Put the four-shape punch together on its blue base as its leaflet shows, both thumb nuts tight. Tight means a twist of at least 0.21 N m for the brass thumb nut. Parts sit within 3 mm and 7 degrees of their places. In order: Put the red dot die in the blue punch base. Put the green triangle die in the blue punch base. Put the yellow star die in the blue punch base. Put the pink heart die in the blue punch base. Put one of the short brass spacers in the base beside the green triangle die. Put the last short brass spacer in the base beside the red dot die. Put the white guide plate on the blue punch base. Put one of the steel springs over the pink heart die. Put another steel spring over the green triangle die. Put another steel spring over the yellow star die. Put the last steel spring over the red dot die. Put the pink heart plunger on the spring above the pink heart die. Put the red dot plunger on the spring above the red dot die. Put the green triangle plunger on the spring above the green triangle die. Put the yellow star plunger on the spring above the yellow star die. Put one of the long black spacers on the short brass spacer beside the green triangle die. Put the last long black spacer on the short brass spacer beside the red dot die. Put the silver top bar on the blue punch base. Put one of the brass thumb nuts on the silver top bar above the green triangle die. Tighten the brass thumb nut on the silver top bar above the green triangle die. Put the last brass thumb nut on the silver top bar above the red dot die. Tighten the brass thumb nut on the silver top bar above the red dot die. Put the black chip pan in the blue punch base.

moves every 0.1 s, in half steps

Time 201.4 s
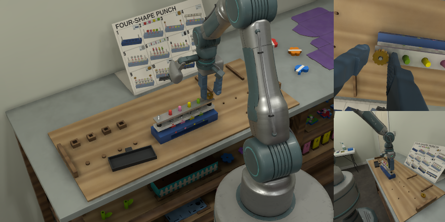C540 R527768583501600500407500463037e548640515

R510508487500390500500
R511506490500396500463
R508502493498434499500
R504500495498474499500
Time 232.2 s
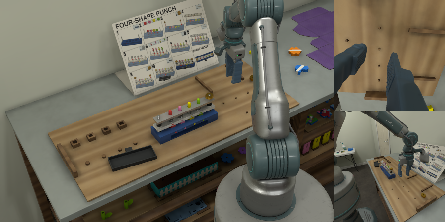C540 R555770618499600499470501595042e559653536

R585524591503504499500
R584524593
R583524591
R573536579504502497500
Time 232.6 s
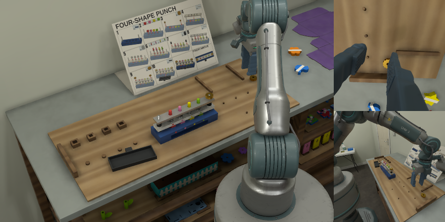C540 R573775637499600499472501596042e567667550

R558550563
R532552535
R512546512
R500526500
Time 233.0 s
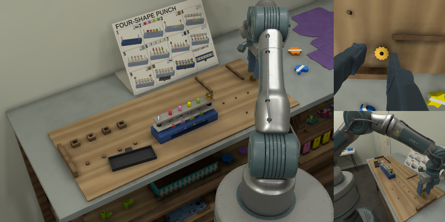C540 R579786644500600500473500596042e571679558

hold
hold
R499498497500500500500
hold
hold
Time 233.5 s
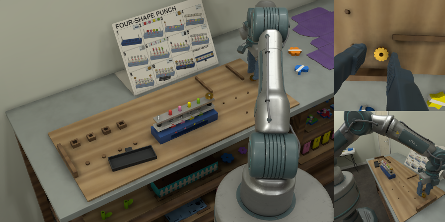C540 R579786644500600500473500596042e571680558

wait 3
R499496497
hold
hold
R496504494500472500500
R493512492500446500500
R495520493500456500500
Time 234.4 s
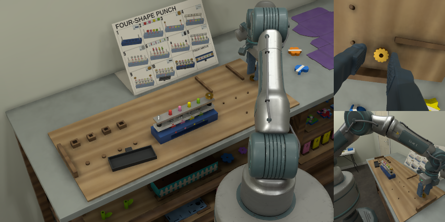C540 R579787643500600500460500592042e571680558

R497524496500480500500
R500520496
R500510496500500500460
R501502494500500500460
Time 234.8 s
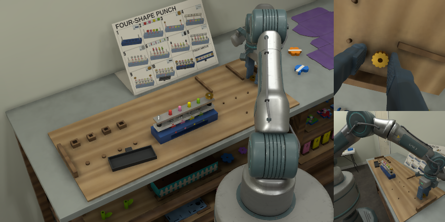C540 R578792643500600500447500585042e571682560

R502498496500500500460
R501498498502500501464
hold
hold
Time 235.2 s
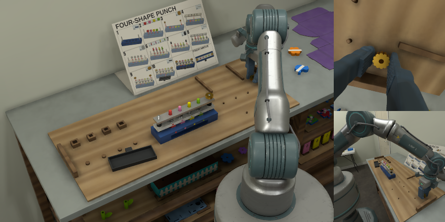C540 R578793643499600500447500585028e571682559

R499496497
R499492497
R499484497
R500464496
R500438496
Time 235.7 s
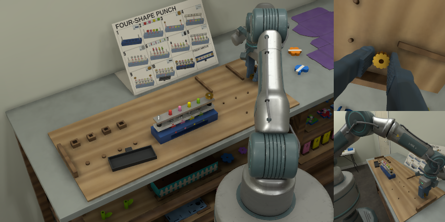C540 R578790643499600500447500585028e571680559

R498406495501496498500
R490388489498488499500
R463400462498466499500
R434430433500442500500
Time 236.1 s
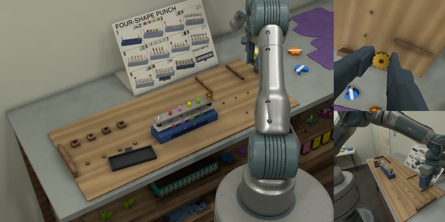C540 R575770640500600500437500578028e569669552

R413462412500422500500
R407480407498412499500
R406490409498406499500
R408490410497402501500
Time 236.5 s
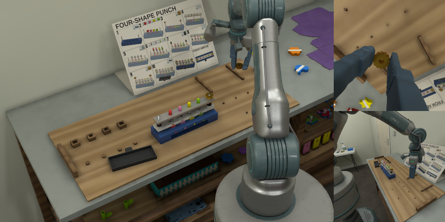C540 R556765622501600501404500527028e560654538

R412490411497400501500
R415492413497400501500
R416492416497400501500
R417492418497400501500
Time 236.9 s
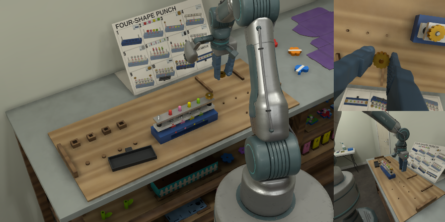C540 R538764604500600500410500456028e553646526

R417492418498400499500
R417492418500400500500
R416492416499402502500
R414490415497402501500
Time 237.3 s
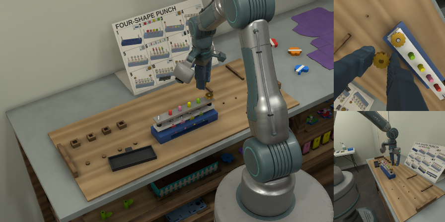C540 R521762588500600500463500407028e547641516

R412490411497400501500
R408492410498400499500
R407492407498406499500
R407492407497414501500
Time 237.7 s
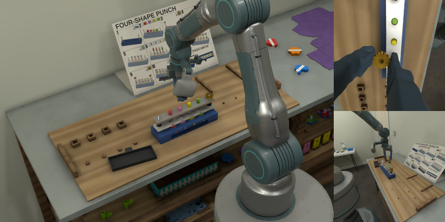C540 R505761572501600500525500403028e541638506

R413494414499426502500
R426502427499442502500
R452516453499462502500
R475526477497480501500
